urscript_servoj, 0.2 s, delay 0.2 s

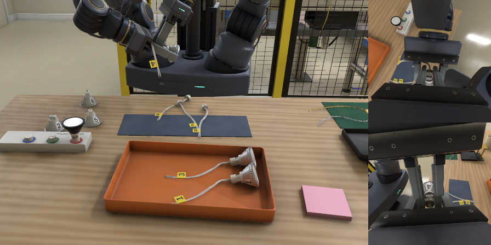R joints 2 39 16 88 31 73 68, 435 14 153, -36 79 -49, 91 42 1, 48. L joints -14 21 19 99 -9 47 -31, 450 -18 183, 21 -45 -87, -91 -42 0, 16. Torso joints 408. Camera 1336 219 450, -86 -16 -48, -18 98 0
servoj([0.0297, 0.6720, 0.2791, 1.5402, 0.5434, 1.2811, 1.1791]) # right
rq_move(143) # right
servoj([-0.2413, 0.3654, 0.3312, 1.7336, -0.1651, 0.8156, -0.5394]) # left
rq_move(218) # left
set_torso([0.408])

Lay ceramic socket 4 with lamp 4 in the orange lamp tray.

servoj([0.0317, 0.6712, 0.2784, 1.5386, 0.5435, 1.2840, 1.1787]) # right
rq_move(166) # right
servoj([-0.2272, 0.3574, 0.3304, 1.7515, -0.1602, 0.8163, -0.5560]) # left
rq_move(255) # left
